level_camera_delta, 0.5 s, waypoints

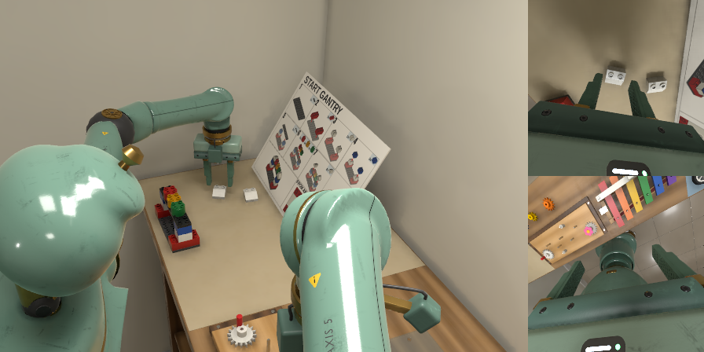R 62 503 366, 0 100 0, 10 0 -99, 110. L -104 777 1187, 1 100 0, 99 -1 -12, 43. Base. Camera 821, 1 54 84, 100 -1 0

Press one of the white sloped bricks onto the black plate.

R500500500 L498525498501500500460 B500500500
